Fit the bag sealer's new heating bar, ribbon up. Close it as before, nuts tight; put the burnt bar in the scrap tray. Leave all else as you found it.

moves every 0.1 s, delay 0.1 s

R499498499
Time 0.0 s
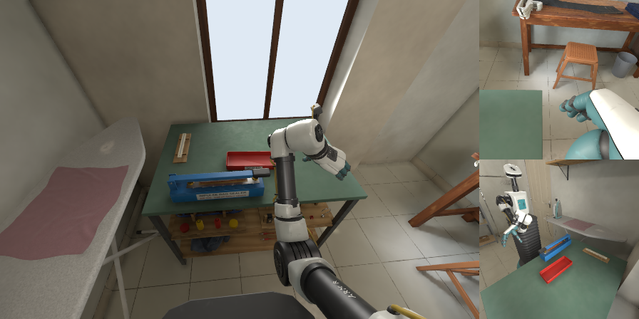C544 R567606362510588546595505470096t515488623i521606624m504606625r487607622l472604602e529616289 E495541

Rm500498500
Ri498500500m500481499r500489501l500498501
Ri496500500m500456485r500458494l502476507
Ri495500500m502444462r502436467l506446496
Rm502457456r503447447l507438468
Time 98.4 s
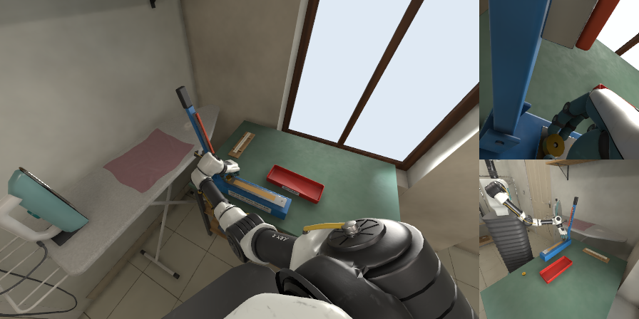C546 R481671390500600500564500577022t515526624i525562626m506565625r490540566l479539559e500618298 E467546

R499498498500499500500t501511498i499497499m500494499
R500498498500494499500t501511497i499495498m499494498r500500497
R500498498501486500500t501513496i499493498m499492497r500500497l501500497
R500498499500475500500t501514496
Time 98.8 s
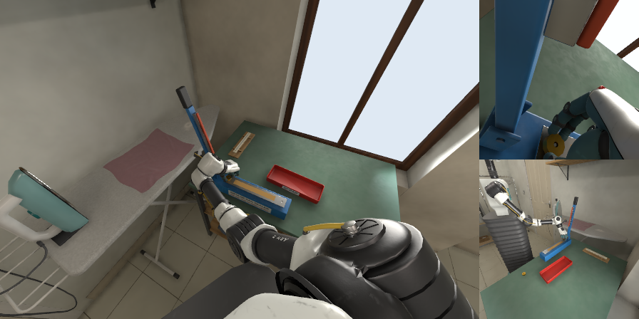C546 R481671390500600500560500580019t516529624i524563625m506564625r490540563l479539557e501618298 E467546

R500498499500466500500t500515496i499491498m500491497r500500497
R500498499500461500500t500516496i499491497r500500497l500500498
R500498499501460500500l500500498
R500498499500460500500t500519494i498491497m500490496r500501497
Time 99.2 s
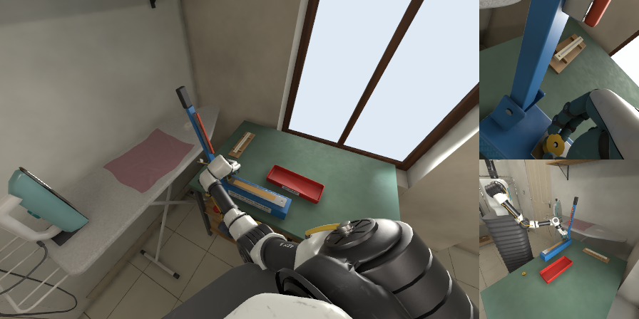C546 R481671390500600500521500598019t516529624i524562625m506563625r491540559l479539554e507623293 E467546

R500498499500460500500t500520494i498490497m500489496l500501499
R500498499500460500500t500522492m499489495l500501499
R500498499500460501500r499501499
R500498499500460501500l500501499
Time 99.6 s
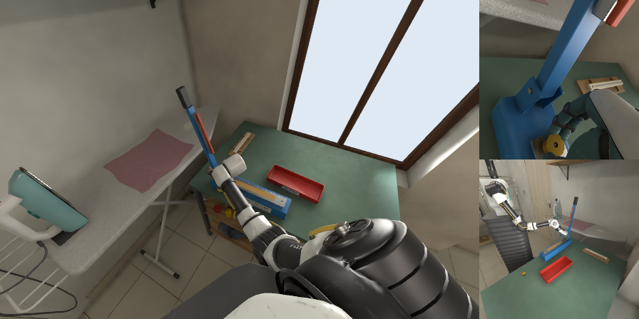C546 R481671390500600500469500595018t516529624i524562625m506563625r491541557l479540552e517626293 E467546

R500498499500459500500t500521493r499501499
R500498499500459500500
R500498499500460500500
R500498499500460500500
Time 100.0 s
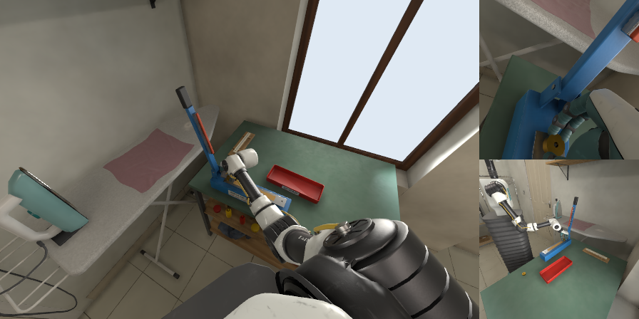C546 R480671390500600500425500567018t516529624i524562625m505563625r490542556l478541551e525624299 E467546

R500498499500460500500
R500498499500460500500t499521493r500501499l500501500
R500498500499461500500
R500498500499464500500
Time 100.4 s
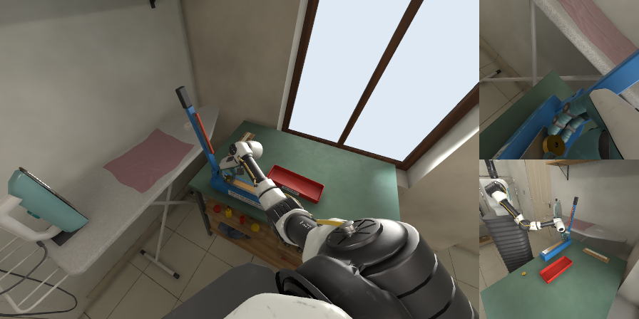C546 R480671390500600501402500520018t516529624i524562625m505563625r490542556l478541551e527617310 E467546

R500498500499470500500
R500498499500481500500
hold
Rt498521493i498490496
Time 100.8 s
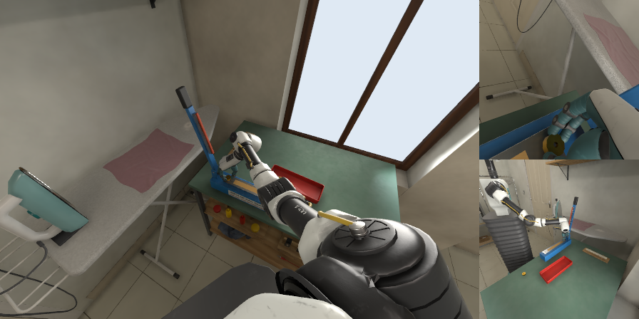C546 R481671390499600500401499486018t516529624i524562625m506563625r490543556l478542551e521607321 E467546

hold
hold
R500498499500502500500t499511497i499495499m500494498
R500498499500505500500t501500500i500500501m500499500
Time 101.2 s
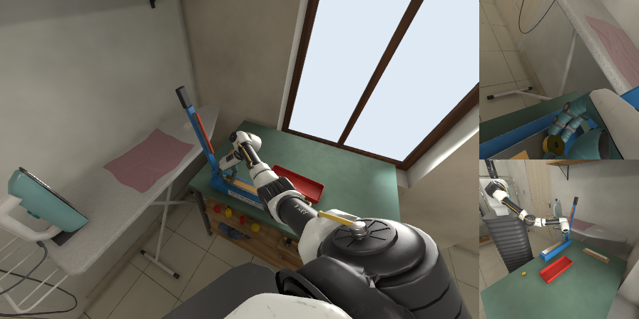C546 R481671390499600500401499486018t516529624i524562625m506563625r490543556l478542551e521607321 E467546

R500498499500513500500t500498500i500502500m500502500
R500498499500522499500t500496500i500504500m500504500
R500499499500536499500t500495500i500507500m500506500r500499502l500499501
R500499499500547499500t500496500i500507500r500498506l500500503
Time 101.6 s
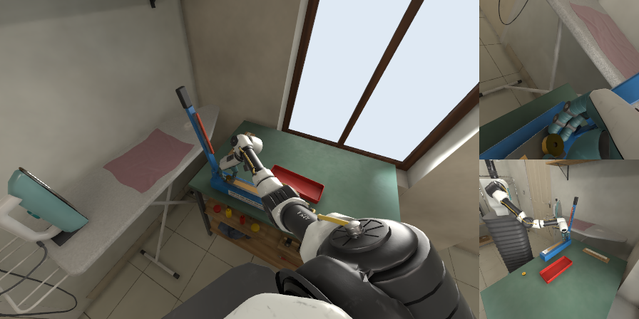C546 R481671390500600500400500506025t516526624i524565626m506566625r490543556l478542551e524611317 E467546

R500499498500555500500t499499500r500498506l500499504
R500498498500556500500i500501500m501501500r500498504l501497504
R499498498500556500500r500500505l501498505
R498499499501555500500r500500504
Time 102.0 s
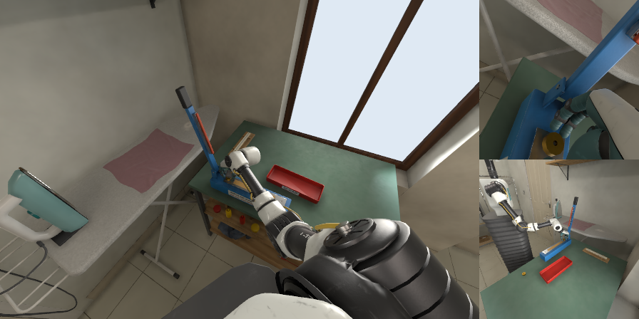C546 R481671390500600499427500569032t515523624i524571626m506570625r490540562l478539556e527622302 E467546

R499499499501555499500
R499499499500555499500l500500502
R499499499500556499500r500500501
R499499499500556499500
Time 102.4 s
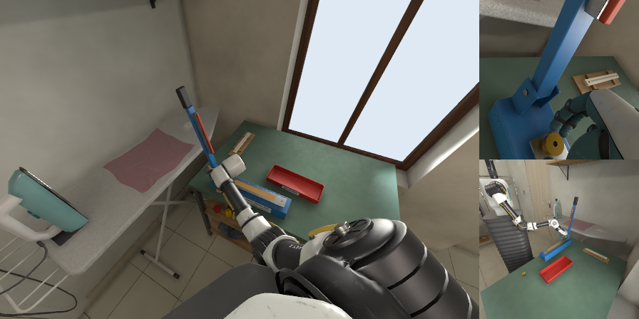C546 R481671390499600500491500600031t515524624i524570626m507570625r490540565l478539559e516626292 E467546

R499499499500554498500
R499498499500550498500
R500497499501537498500
R500497499501520499500
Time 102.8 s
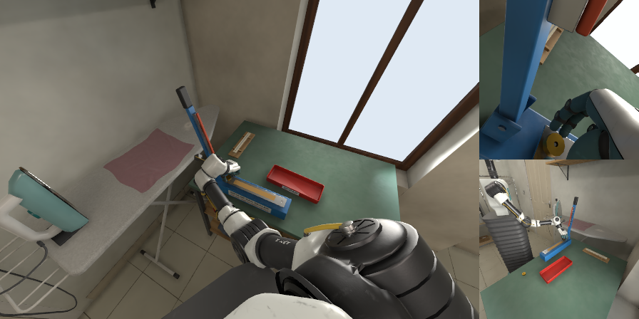C546 R481671390500600500556500583031t515524624i524570626m507570625r490540566l478539560e503621295 E467546

hold
hold
hold
Rt500505500i500494500m500495500
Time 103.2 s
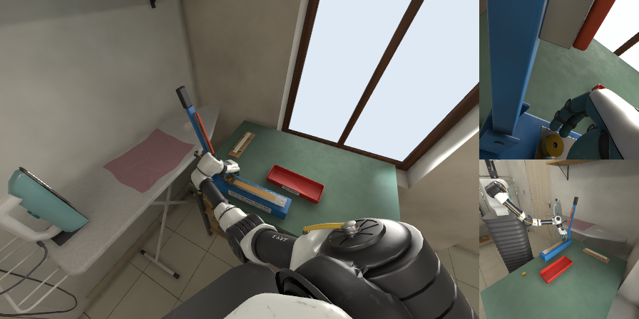C546 R481671390500600501564499577031t515524624i524570626m507570625r490540566l478539560e500618298 E467546

hold
R499499499i500493500m500494500
Rt500499500i500493500m500494500
Ri500493500m500497500
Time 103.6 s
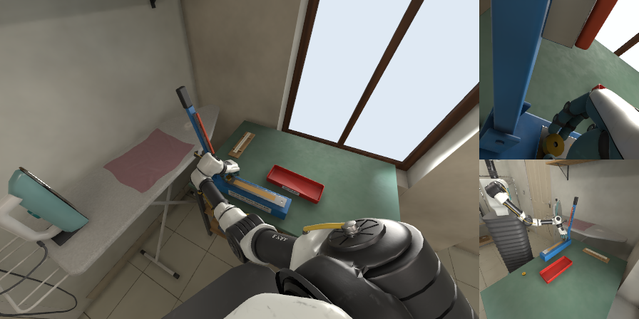C546 R481671390500600501564499577022t515527624i524564626m507565626r490540566l478539560e500618298 E467546

Rt501504499i499497499m500498499
Rt501512498i499496498m499496498r500500498l501500498
Rt502519495i498494497m499494497r500500497
R500498498500499500500t501513497i499495498m500495498l501501497
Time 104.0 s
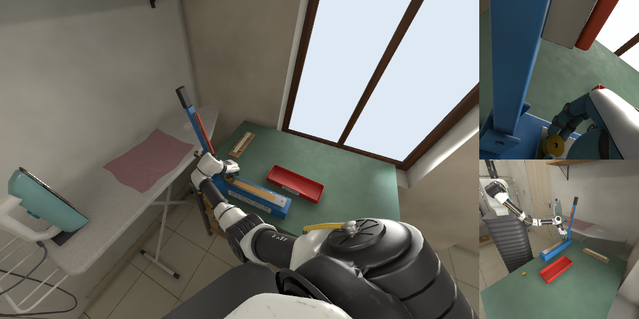C546 R481671390500600501564499577020t515528624i524562626m506564625r490540565l479539559e500618298 E467546

R500498498500492500500i499494498r500500497l501500497
R500498499500482500500t501510497r500500497
R500498499500468500500l500500498
R500498499500456500500t500511497r500500497l500500498
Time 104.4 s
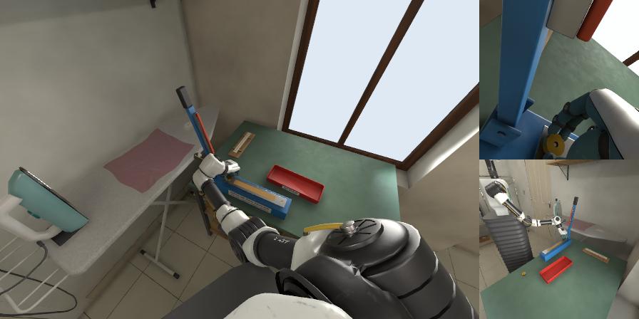C546 R481671390500600500552500585019t515528624i524562626m507564625r490540562l479539556e502620296 E467546

R500498499500450500500
R500498499500449500500t500512497m499494497r500501497l500501498
R500498499500449500500t500514496i498492497m499493497r500501497l500501498
R500498499500448501500t500515496m499492497l500501498
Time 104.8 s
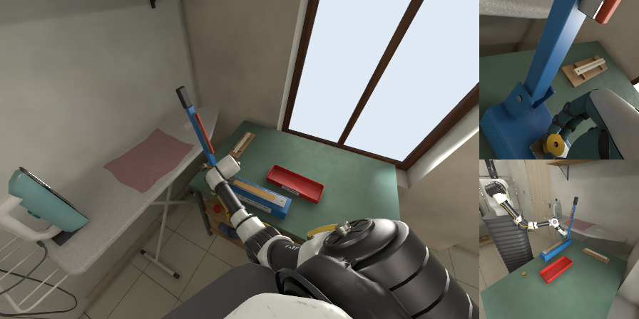C546 R481671390500600500491500600019t516528624i524562626m506564625r490540559l479540553e513625292 E467546

R500498499500448501500t500516495i498491497r500501498l500501498
R501498499500448501500
R501498499500448500500r500501499l500501499
R500498499500448500500
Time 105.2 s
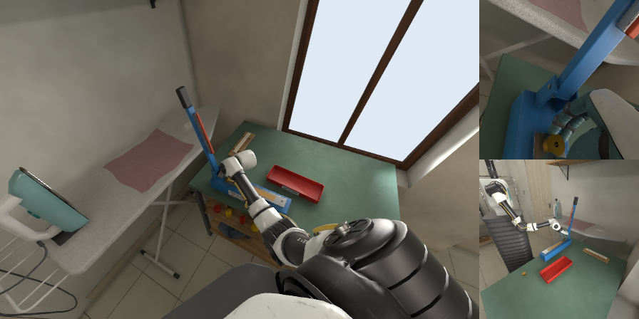C546 R481671390500600500431500572019t516529624i524562625m506563625r490542556l478541551e524624298 E467546

R500498499500448500500
R500498500499450501500t499516496r499501499
R500498500499454501500
R500498500499461500500
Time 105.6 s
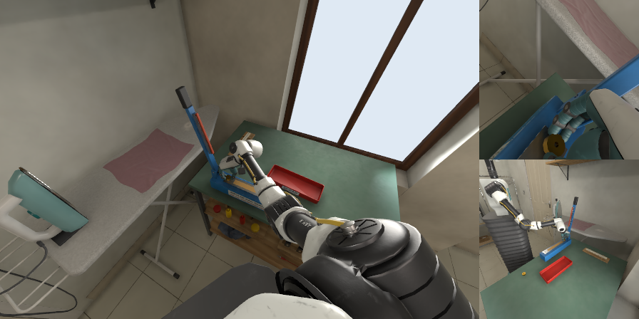C546 R480671390500600500401500514019t515528624i524562625m506563625r490542556l478542551e526616311 E467546

R500498499500476500500
hold
hold
hold
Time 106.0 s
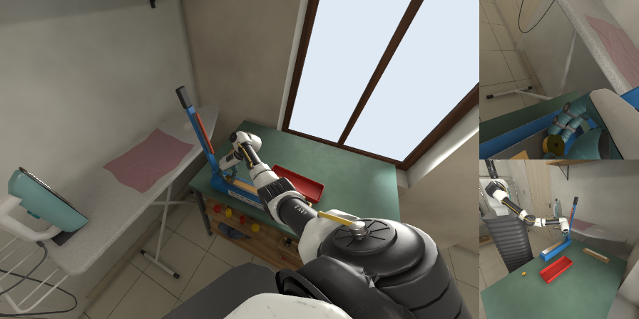C546 R481671390499600500401499486019t515528624i524562625m506563625r490543556l478542551e521607321 E467546

R500498499500500500500
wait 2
Rt498516495i499492498r500501500
Rt499510497i499495498m500496498
R500498499499503499500t500502500i500499500m500499500r500500499
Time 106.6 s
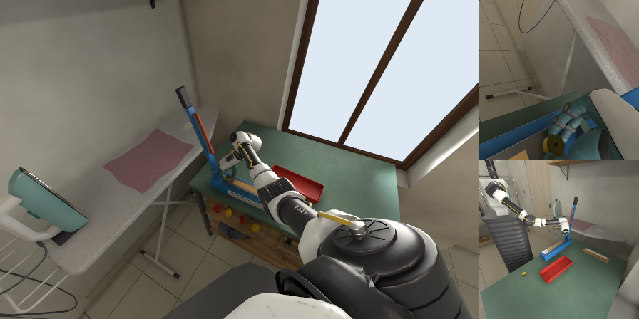C546 R480671390499600501401499485019t515528624i524562625m506563625r490543556l478542551e521608321 E467546

R500498500499508499500t500498500i500502500m500502500r500499500
R500498500499515500500t500496500i500504500m500504500
R500498499500526500500t500495500i500505500m500505500
R501499498500539500500
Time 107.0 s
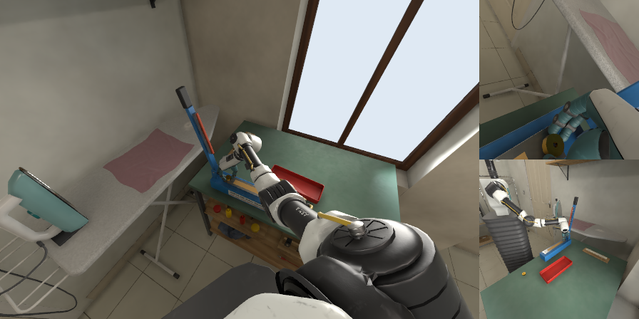C546 R481671390499600500400499495024t515526624i524565625m506565625r490542556l478542551e523610319 E467546

R500499497500550500500t500499500
R499498498500555500500i500502500r500499502l500499503
R498498498500557500500r500499506
R498498499500556500500l501498506
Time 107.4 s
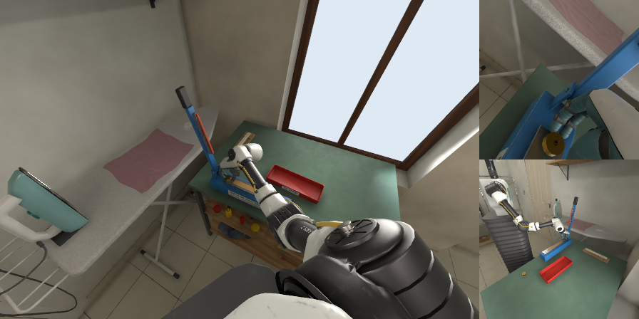C546 R481671390500600500414500551030t515523624i524568626m506569625r490542556l478541551e528621304 E467546

R499499499500555500500r500499504l501499504
R499499500501555499500r500500502l500500503
R500499499500555499500r500500502l500500502
R499499499500557499500r500500502
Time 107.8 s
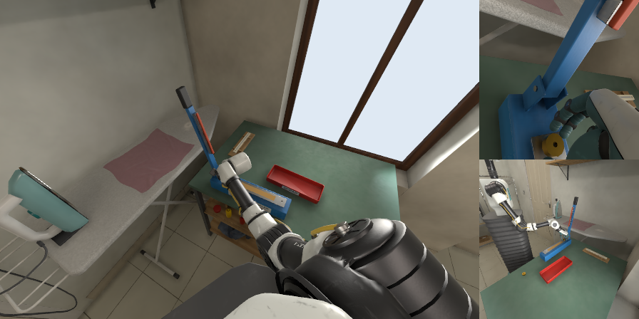C546 R481671390499600500469500595031t515523624i524570626m506569625r490540562l478540557e519626293 E467546

R499499499500557499500m501501500r500500502
R498499499500553498500r500500502l501500501
R499498499500547498500r500500502
R500497499500531499500
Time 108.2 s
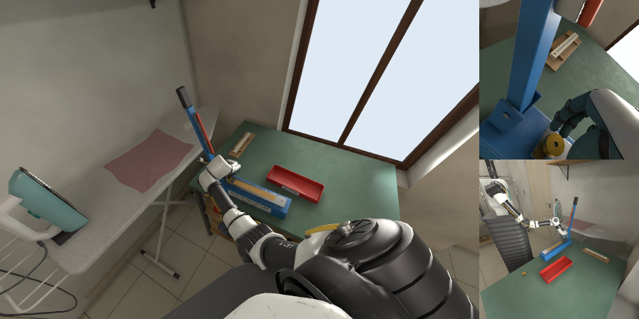C546 R481671390499600501541500591031t515523624i524570626m506570626r490541564l478540558e505622294 E467546

R500497499500515499500l500499501
hold
hold
hold
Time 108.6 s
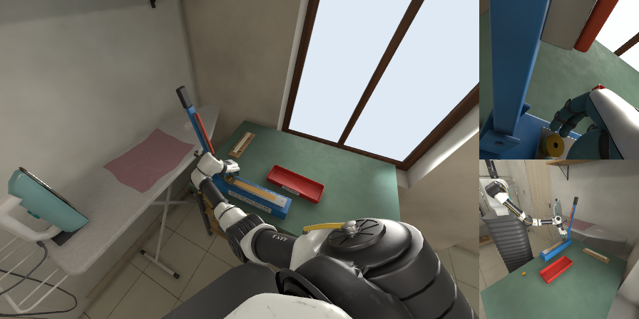C546 R481671390500600501564499576031t515523624i524570626m507570626r490540566l479539559e500618298 E467546

Rt500505500i500494500m500494500
R500499499
R500499499t500505500i500494500
Rt500504500i500494500m500494500
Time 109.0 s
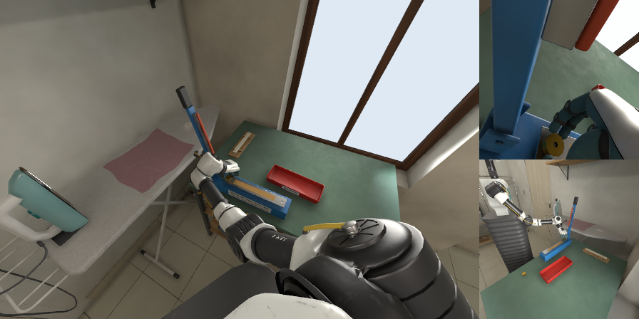C546 R481671390500600500564499577024t515527624i524565626m507566626r490540566l478539560e500618298 E467546

Rt500499500i500494500m500499500
Rt500503499i499498499m499498499
Rt500511497i499496498m499496497r500500498l500501498
Rt501517495i498494497m499493496r500500497l501500497
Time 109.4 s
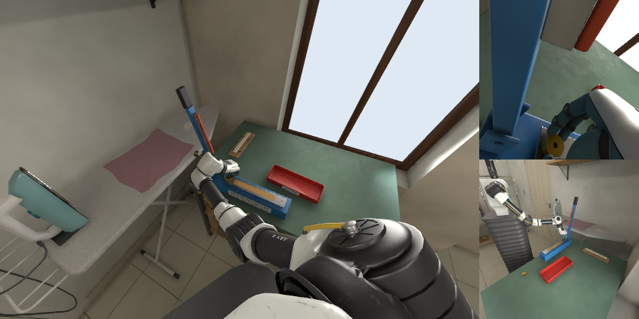C546 R481671390500600501564499577021t515526625i524562626m506564626r490540566l478539560e500618298 E467546

R500498498500497500500t501513497i499495498m500495498l501501497
R500498498500489500500i499494498m500494498r500500497l501501497
R500498499500478500500r500500497
R500498499500464500500t500512497l500500498
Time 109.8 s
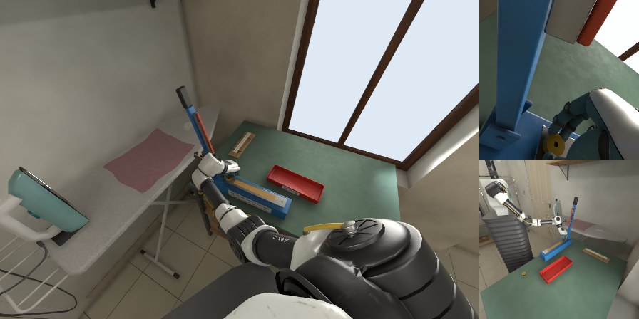C546 R481671390500600500558500582019t516529624i524563625m506564625r490540562l479540556e501619297 E467546

R500498499500454500500t499513496i499493498r500500497l500500498
R500498499500450501500t499514496m500493498l500500498
R500498499500448501500t499516496i498492498r500501497l500501498
R500498499501449500500t500516495i498491497m500492497l500501498
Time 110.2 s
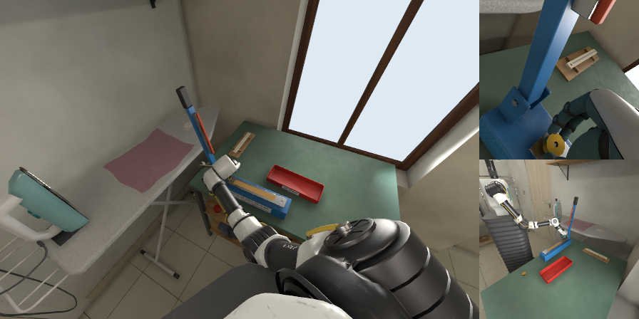C546 R481671390500600500503500600019t516529624i524562625m506564625r490540559l479540553e511625292 E467546

R500498499501448500500r500501498
R500499499500449500500r500501498
R500498499499448501500t499516495l500501499
R500498499499448501500
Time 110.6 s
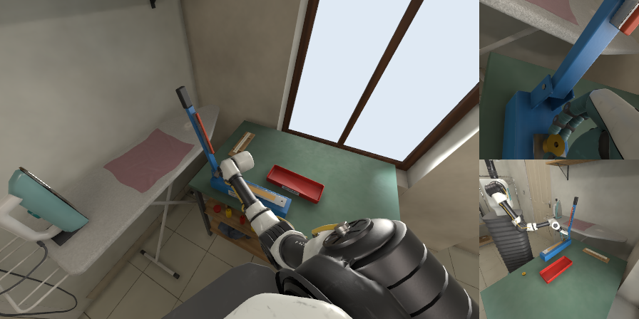C546 R481671390500600500440500580019t516529624i523562625m506563625r490542556l478541552e522625296 E467546

R500498499500448501500i499492498r499501499
R500498499500448500500
R500498500500451500500
R500498500499456500500
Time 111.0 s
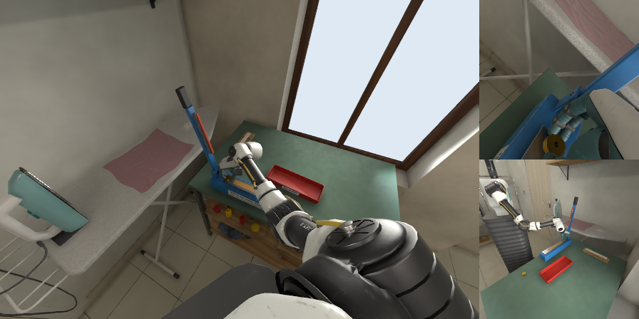C546 R480671390500600501403500525019t516529624i524562625m506563625r490542556l478542551e527618309 E467546

R500498500499466501500
R500498499499480501500
hold
R500498499
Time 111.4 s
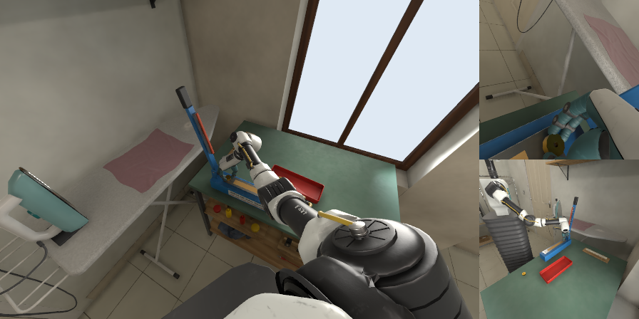C546 R481671390499600500401499486019t516529624i524562625m507563625r490543556l478542551e522607321 E467546

hold
Rt499514496i499493498m499494498
R500498499500502499500t499506499i499497499m500497499
R500498499500504499500t500499500i500501500m500501500
R500498499500511499500t500497500i500503500m500503500
